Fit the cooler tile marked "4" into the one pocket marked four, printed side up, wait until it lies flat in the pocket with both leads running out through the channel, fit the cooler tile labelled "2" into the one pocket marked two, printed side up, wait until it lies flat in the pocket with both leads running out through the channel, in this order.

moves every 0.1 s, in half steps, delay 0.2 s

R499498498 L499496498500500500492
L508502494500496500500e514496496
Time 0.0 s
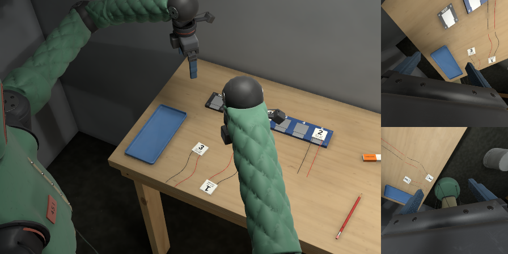C549 R521734425500600500530500405110e526714304 L487746526500600500530500405110e393744592

L525510493500490500484e520488496
L547520489500486500500e531474493
L569532487500482500493e540458491
L584540484501478498500e550452488
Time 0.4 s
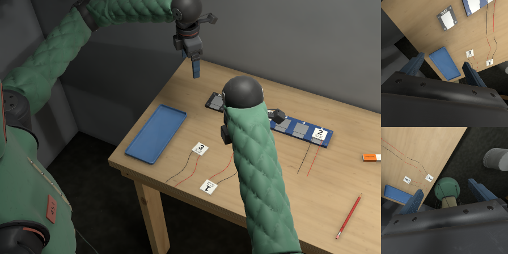C549 R521734425500600500530500405110e526714304 L490748526500600500535500406094e394742592

L591546483501476498492e563470479
R497496497 L594548485501476498500e573498474
L597550483501474498492e581514468
L593558484501474498500e580530463
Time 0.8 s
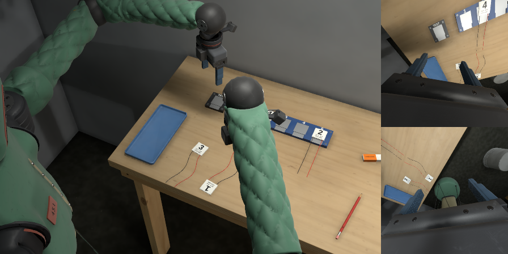C549 R521734425500600500530500405110e526715304 L508757524499600500549500413079e403734590

L595554483501472498492e580526462
L591556483501472498500
L589564483501474498493
L589564483501476498500
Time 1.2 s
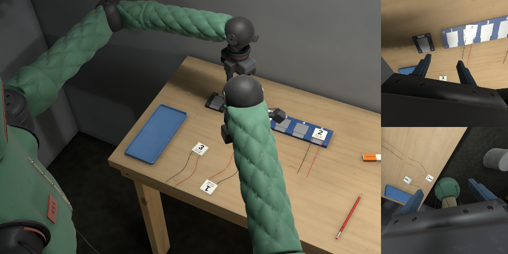C549 R521734425500600500530500405110e526713304 L528769521500600500564500424063e418736584

L584574485501478498500
L569570487501480498500
L549560490501482498500
L530542492501488498500
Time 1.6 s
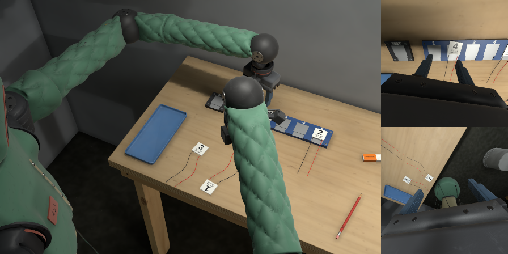C549 R521734425500600500530500405110e526714305 L546783519499600500576500435056e432743576

L516530494501494498497e523518480
L509516497501498498497e517510484
Le514502489
hold
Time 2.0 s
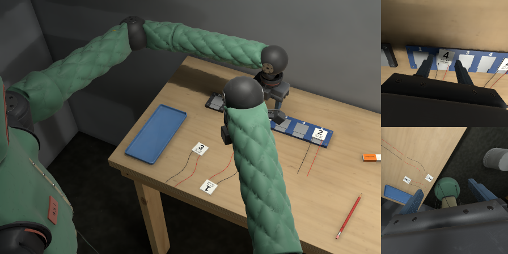C549 R521734425500600500530500405110e526714304 L552792518500600500581500441053e437748572

hold
hold
hold
hold
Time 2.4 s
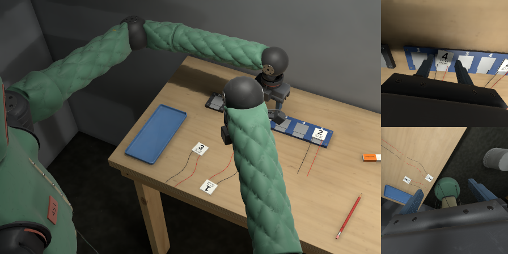C549 R521734425500600500530500405110e526714304 L552793518500600500581500441053e437747572

hold
L496494499
hold
L497494497
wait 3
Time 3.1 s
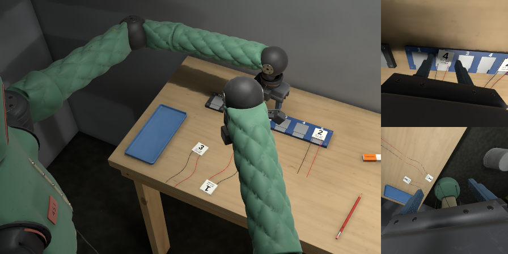C549 R521734425500600500530500405110e526714304 L552792518500600500581500441053e437747572

L499508498
L499518496500500500497
L499520496
L499512498
L498508499500498500497
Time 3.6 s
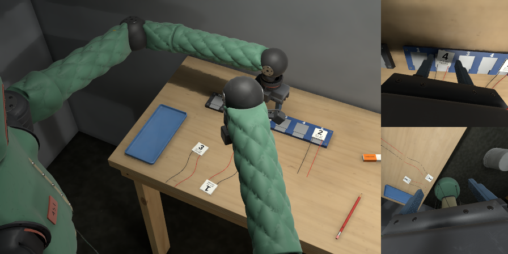C549 R521734425500600500530500405110e526714304 L552795518500600500581500441053e437748572

L498504499
hold
hold
L499496498500500500488
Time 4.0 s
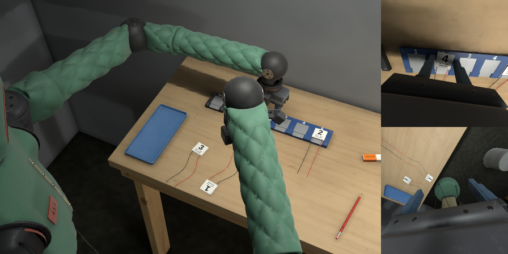C549 R521734425500600500530500405110e526714304 L552797518500600500581500442047e437749571

hold
hold
hold
L496496499500500500495
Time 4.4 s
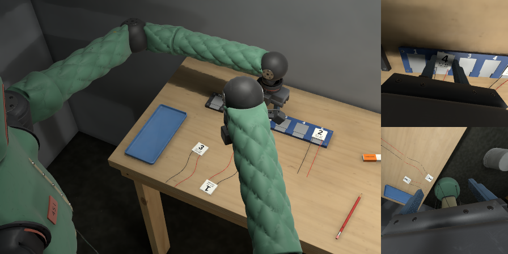C549 R521734425500600500530500405110e526714304 L552797517500600500581500442039e437749571

hold
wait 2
L499490498
L501478498
L503456497
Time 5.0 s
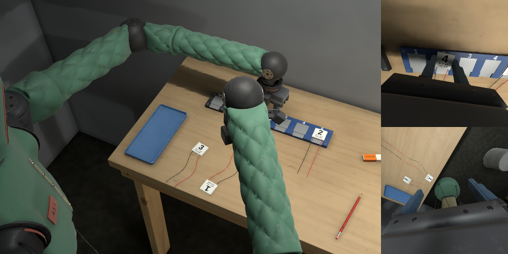C549 R521734425500600500530500405110e526714304 L552797517500600500581500442039e437749571

L507436492500498500500
L527422479500494500500
L548422464500492500500
L571448450500490500500e583476433
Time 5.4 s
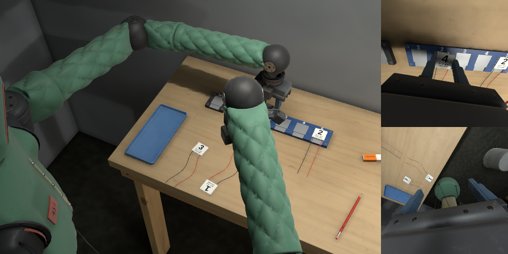C549 R521734425500600500530500405110e526714304 L553788517500600500582500443039e438747571

L584478444502490501500e589486420
L581518445502490501500e580504420
L569546452501490498500e566524428
L545558468501492498500e546532445
